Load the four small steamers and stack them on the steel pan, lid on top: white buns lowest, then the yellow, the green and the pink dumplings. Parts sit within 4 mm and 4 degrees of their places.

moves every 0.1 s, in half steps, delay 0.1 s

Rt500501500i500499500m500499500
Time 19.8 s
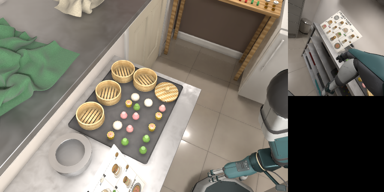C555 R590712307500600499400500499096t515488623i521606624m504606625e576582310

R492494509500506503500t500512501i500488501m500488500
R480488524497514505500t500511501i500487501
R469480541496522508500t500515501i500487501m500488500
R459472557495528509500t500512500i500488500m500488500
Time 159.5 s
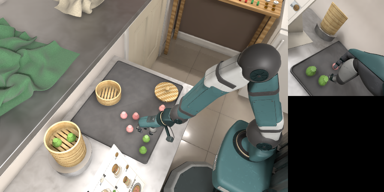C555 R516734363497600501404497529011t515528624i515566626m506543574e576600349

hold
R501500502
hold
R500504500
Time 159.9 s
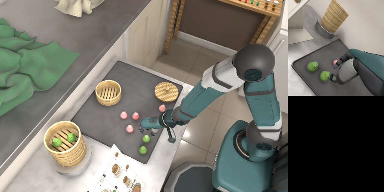C555 R517735364497600501405497530011t515528624i515566626m506543574e576601349

R500524500
R500546500
R498550501
R498540501
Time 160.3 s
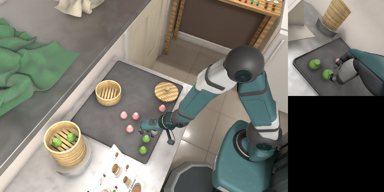C555 R517743364498600501405497530011t515528624i515566626m506543574e569606352

R502522499
hold
hold
hold
Rt501505500i501494500
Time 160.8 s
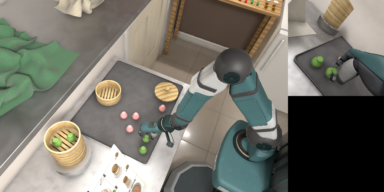C555 R517745364497600501405497530011t515528624i515566626m506543574e566608352

hold
Rt500504500i501494500
Rt500504500i501494500
Rt500502500i500496499
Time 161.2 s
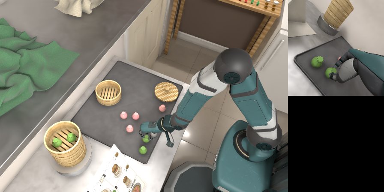C555 R517745364497600501405497530005t515532624i516560626m506543574e566608352

Rt501506498i501493497m500500498
R500492500m500500497
R500480500t501510497i502491497
R491460501t500511497i501490497m500500497
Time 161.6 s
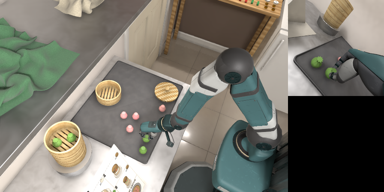C555 R517743364497600501405497530004t516532624i516559625m506544572e568606352

R477444506t500512497i501489497m500500497
R455430509500500500500t501512497m500500497
R435424508500498500500
R421422506500496500500t502511497m500500497
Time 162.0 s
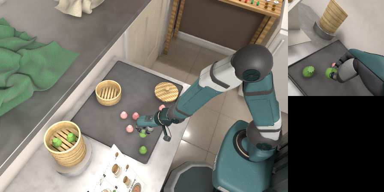C555 R509730365497600501404497529003t515533624i516559626m506544568e577600348

R415424503500496500500
R411426501500494500500
R410428496501494502500m500500497
R409430492499494503500
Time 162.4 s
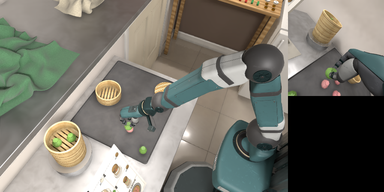C555 R491714365497600501403497525003t515533624i516559626m506544566e579598346

R407430489498494501500
R408432486500494500500m500501498
R408434483501492502500
R409436480501492502500
